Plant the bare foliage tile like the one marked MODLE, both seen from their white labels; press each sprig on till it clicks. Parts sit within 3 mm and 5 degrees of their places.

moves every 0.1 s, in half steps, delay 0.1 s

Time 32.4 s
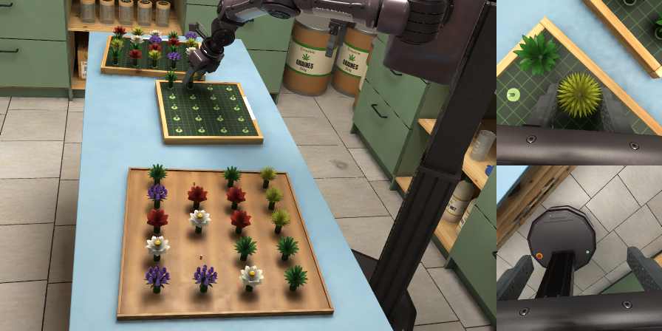C535 R590649627500600500542500591110e627525663 L480686617462589524562505579046e533587542

L505494497e497504492
L504490499e499504494
Le503496505
hold
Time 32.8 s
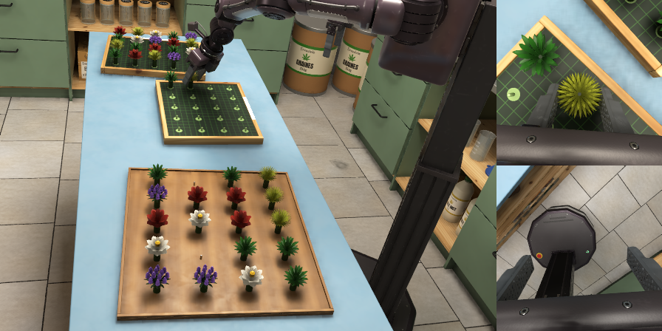C535 R589650628500600500542500591110e628525663 L480686617464590522562505578046e532587540

hold
L504488499502500500513
hold
L504490499500500500500
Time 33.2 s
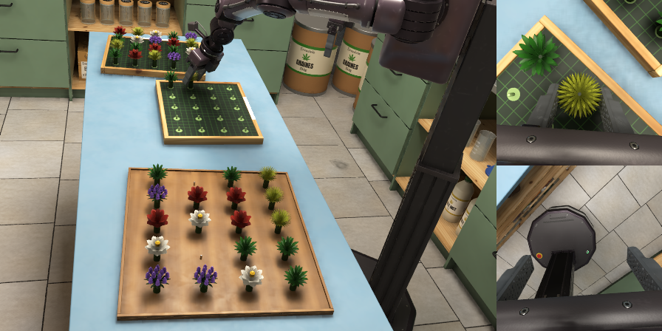C535 R589650628500600500542500591110e627524663 L480686617464590523562505578046e532587540

hold
hold
hold
L501500496
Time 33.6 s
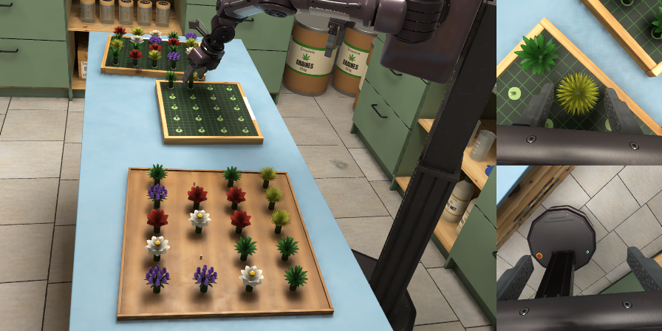C535 R589649628500600500542500591110e627524663 L481685617464590523562505578059e532586540

L500488498
L501470496
L505450482
L507440463
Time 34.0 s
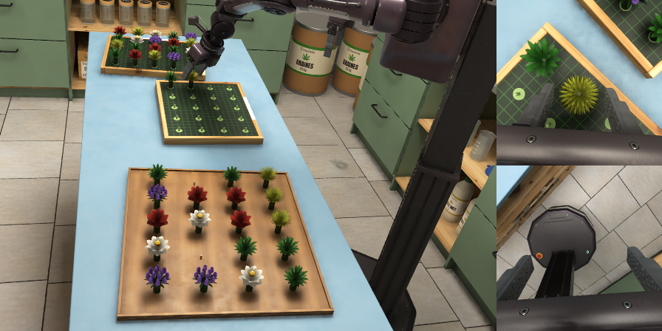C535 R589650628500600500542500591110e627524663 L481679616464590523562505578059e531582537

L512456433
L514482403500502498504e487472407
L516496391e494476400
L516500391502502498500
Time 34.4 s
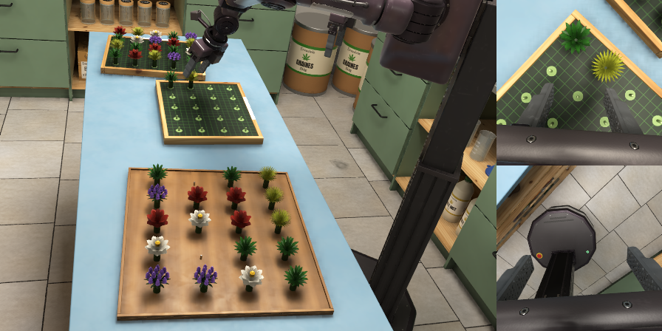C535 R589650628500600500542500591110e628525663 L483673597464590523563505578059e528575517

L518500391500504498500
L518500391
L518500393500502500500e524492403
L518500393e533504400
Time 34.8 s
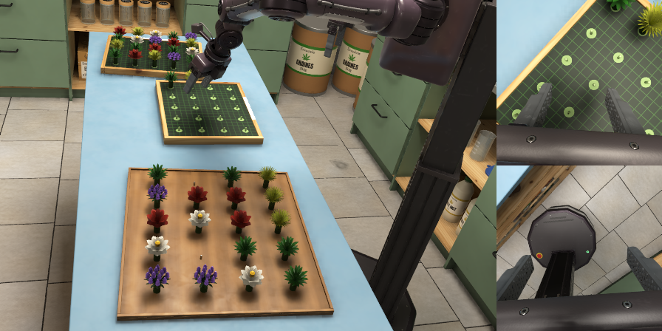C535 R589649628500600500542500591110e628525663 L487673573465590525564504576063e532573493

L518500393500502498500e541518399
L518500393500504498500e548514406
L518498393e558514409
L517500395500502500500e565522415
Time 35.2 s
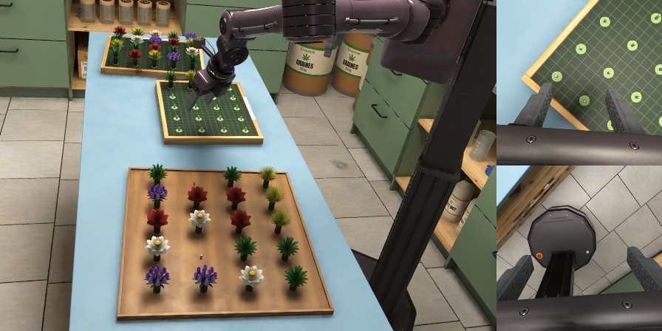C535 R589649627500600500542500591110e627525663 L490673549466590526566503575063e544577470

L517500395500502498500
L518498393500502498500
L517498395500502500500
L519498396500502500500
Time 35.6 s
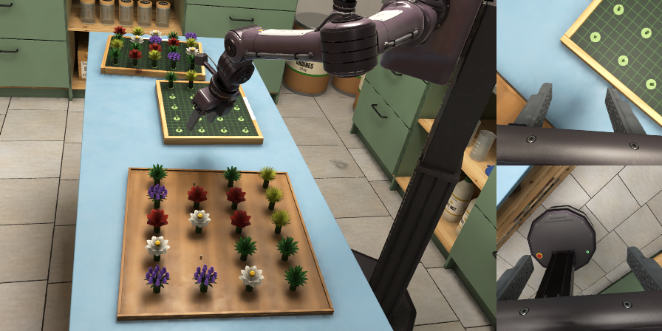C535 R589649627500600500542500591110e628525663 L494673525467591527567502574063e562581454

L517498395500502500500
L517500395500502498500
L519500396500502498500
L517500395500502500500
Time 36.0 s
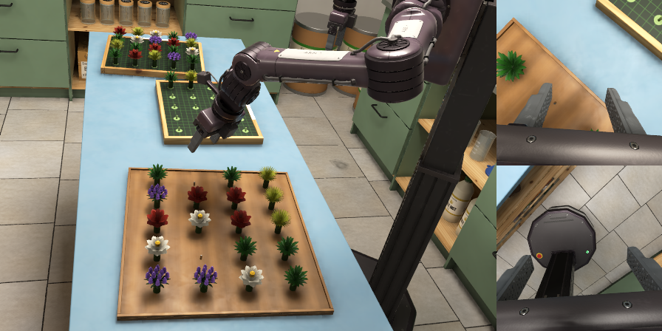C535 R589649627500600500542500591110e627525663 L498673501469591528569501573063e580585445

L517506395500502500500e555510486
L519512400500502498500e546510491
L515516411500502498500e527506496
L513518425500502500500
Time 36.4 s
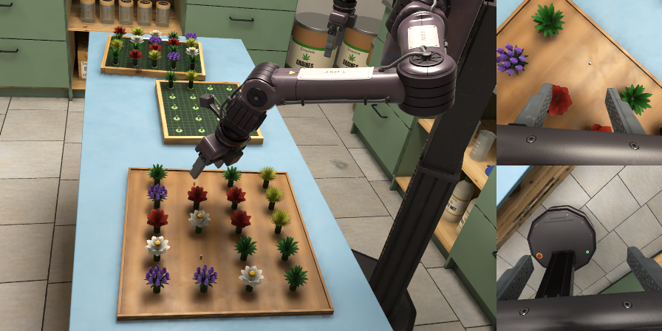C535 R589649627500600500542500591110e627525663 L501676479470591529570500571063e590587443

L510514449500502500500
L509510467500502500500
L504502484
hold
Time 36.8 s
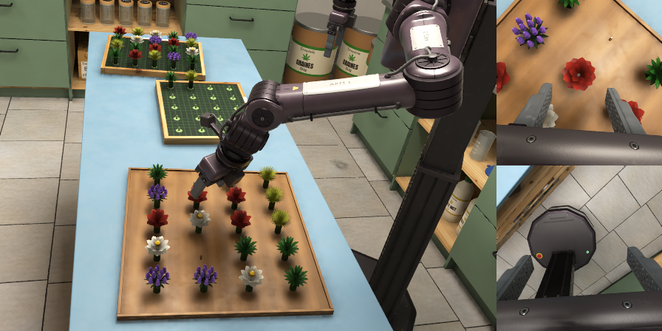C535 R589649627500600500542500591110e627524663 L502679470470591530571500570063e592586442

hold
hold
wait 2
L501498504
L503496507
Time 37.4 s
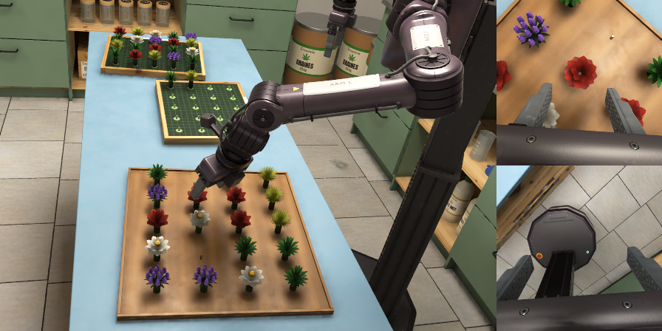C535 R589649627500600500542500591110e627524663 L502678471470591530571500570063e592586442

L503496505
hold
hold
L495510509
L485524518
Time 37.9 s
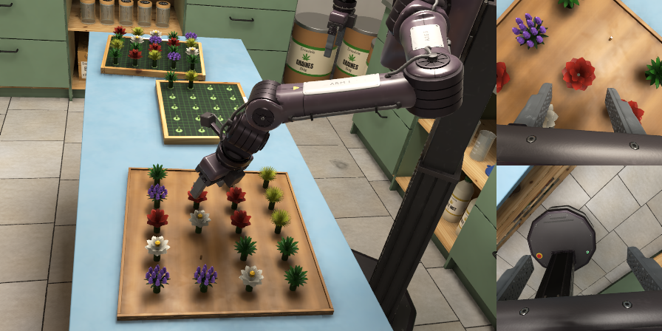C535 R589649627500600500542500591110e627524663 L502679471470591530571500571063e591586443

L481536521
L481544521
L487538516
L497524508
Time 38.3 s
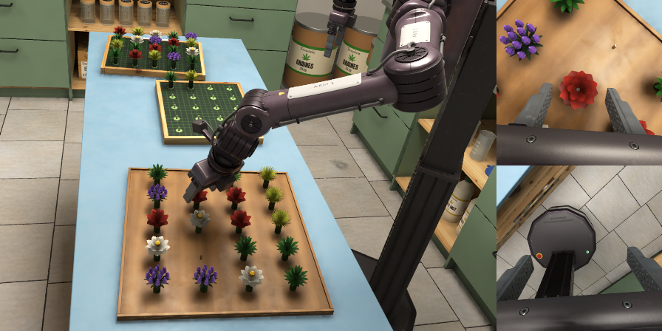C535 R589649628500600500542500591110e627524663 L497688476470591530571500570063e581585445

L502508502
L504500501
hold
L502498500500500500470
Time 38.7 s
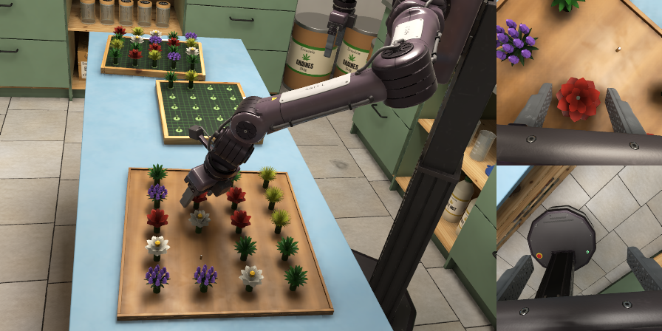C535 R589649627500600500542500591110e627524663 L497690476470591530571500570063e580585445

hold
hold
hold
hold
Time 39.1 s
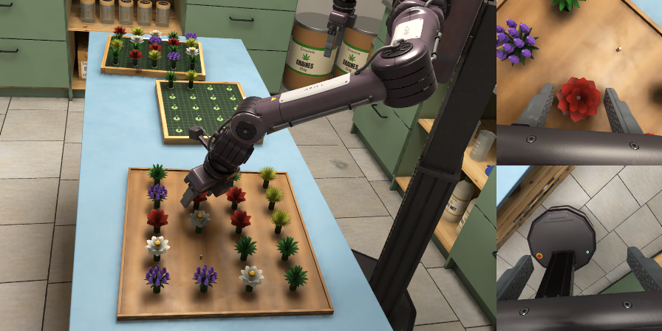C535 R589649628500600500542500591110e627524663 L497690476470591530571500570047e580585445

hold
hold
hold
L504482501
L504464503
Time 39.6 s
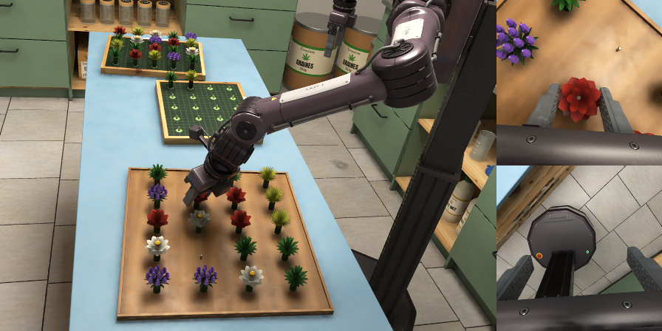C535 R589649627500600500542500591110e627524663 L497690476470591530571500570046e581585445

L503440505
L500422512
L494426540
L486442571500498500500
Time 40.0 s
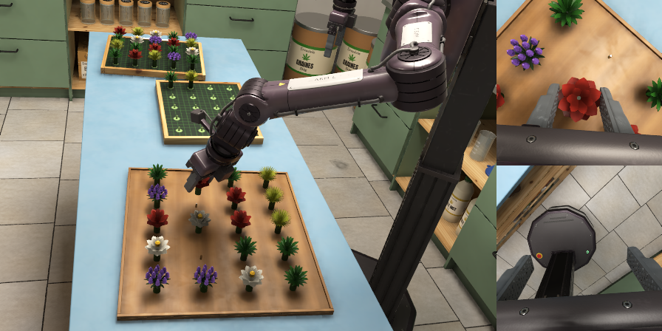C535 R589649627500600500542500591110e627524663 L496676478470590530571500571046e585585443

L479468590
L477488600500498500500
L479498602500498500500
L481498600500496500500
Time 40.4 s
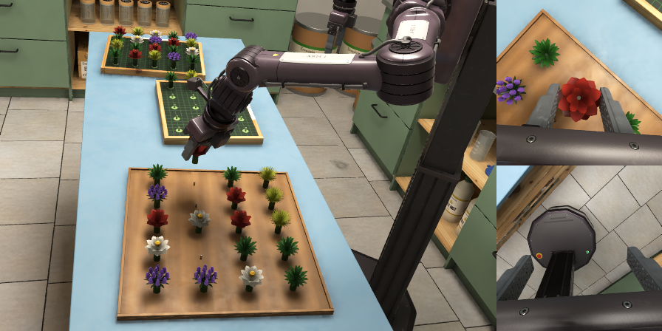C535 R589649628500600500542500591110e627524663 L491670499470591529570500572046e574583447

L481498600
L481498600500498500500
L479498602500498500500
L477496602500498502500
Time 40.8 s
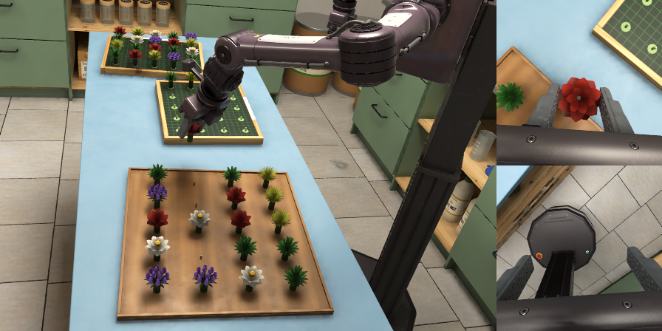C535 R589649627500600500542500591110e627524663 L486670521470591529568500573046e558580456

L479498602500498502500
L481498600500498500500
L482498598500498500500
L479496600502496502500
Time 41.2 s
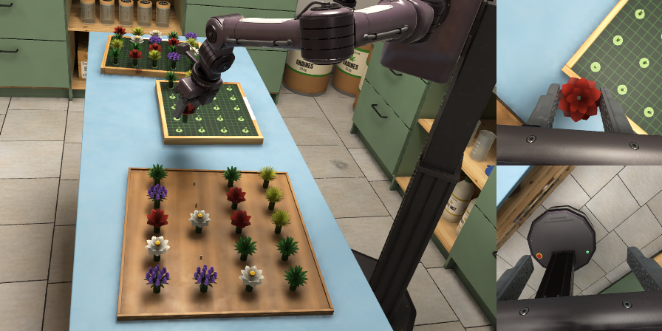C535 R589649628500600500542500591110e627524663 L481671544469591528567500574046e543579471

L479498600
L479498600500498500500
L481498600500498500500e457500599
L481496600500498502500
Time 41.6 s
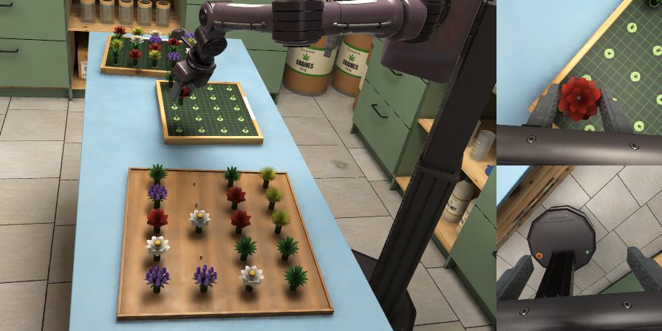C535 R589649628500600500542500591110e627524663 L476671566469591528565499576046e533580490

L479494600500498502500
L482498596500496500500
L483498586
L486498571
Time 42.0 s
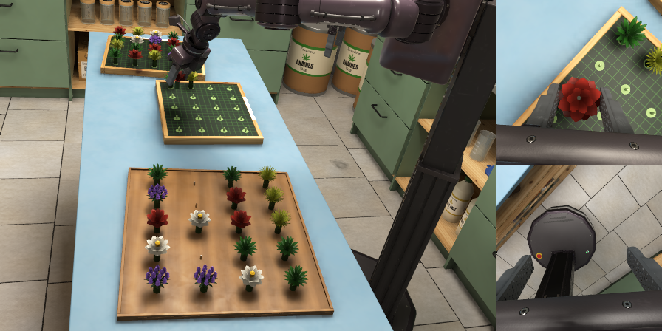C535 R589649628500600500542500591110e627525663 L471671589468591527563500577046e528582511

L491498549500498502500
L496498530
L500496512502498500500
hold
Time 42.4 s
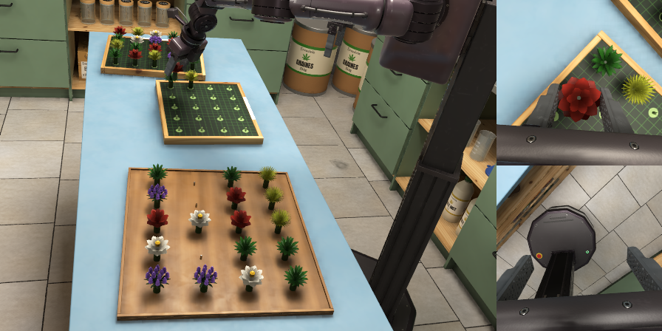C535 R589650628500600500542500591110e627525663 L468671599467591526563500578046e528583519

hold
hold
hold
hold
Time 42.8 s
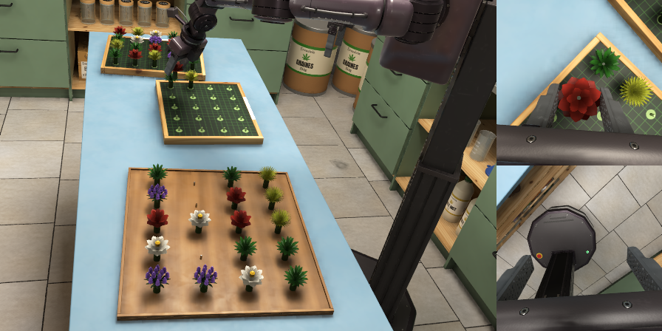C535 R589649628500600500542500591110e627525663 L468671599467591527562500578046e528583519

L502500498
L503500496
hold
hold
hold
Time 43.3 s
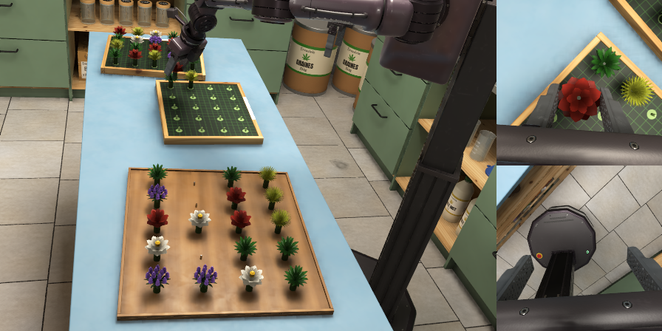C535 R589649628500600500542500591110e627525663 L468671598467591527562500578046e528583519

L500524502e501510520
L497548504
L497552504
L500544502
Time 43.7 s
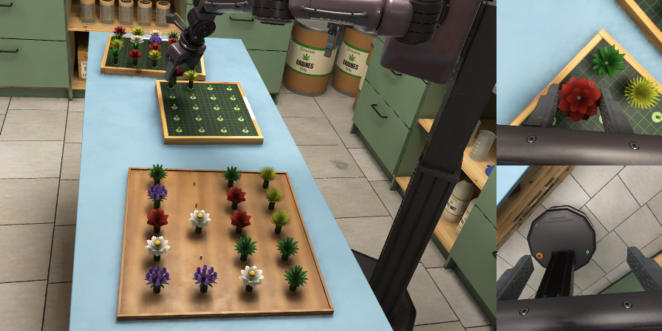C535 R589649628500600500542500591110e627525663 L468678599467591527562500578046e528587522

L502536498
L505528497
L503526496
L504530501500500500500
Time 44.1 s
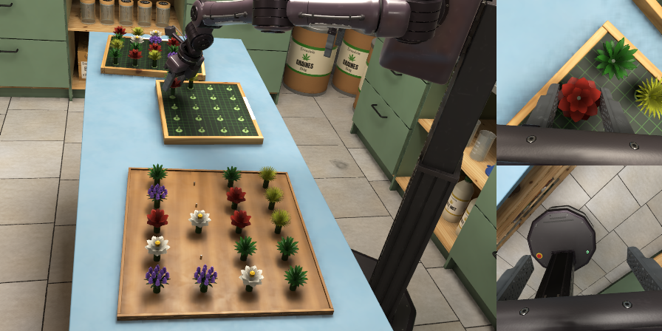C535 R589649628500600500542500591110e627525663 L467686599467591526562500578046e529592524

L504526501
L504534501
L504536499
L504532499
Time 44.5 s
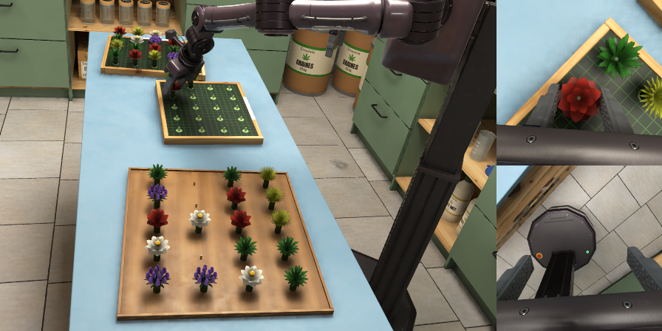C535 R590649627500600500542500591110e627525663 L467687599465590527562500579046e529593525

L504514499
L504494499e497490506
L504490501e499486506
hold
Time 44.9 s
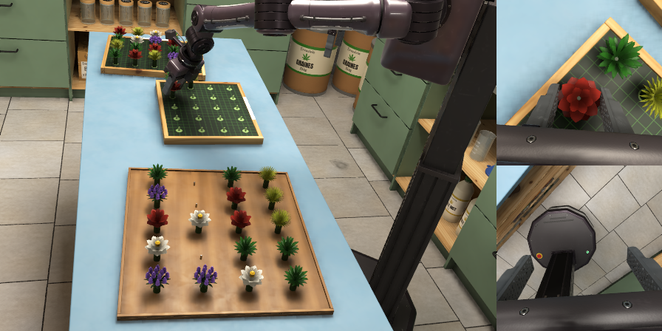C535 R588650628501600500542500591110e627525663 L467687599467591526562500578046e529591524

hold
hold
L504490501500500500513
hold
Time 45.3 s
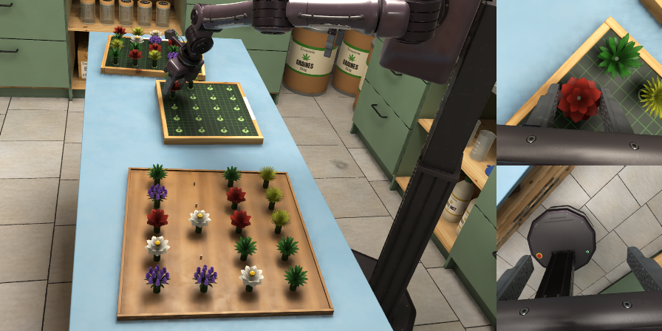C535 R589649628500600500542500591110e628525663 L467687599467591526562500578046e529591524

hold
hold
hold
hold
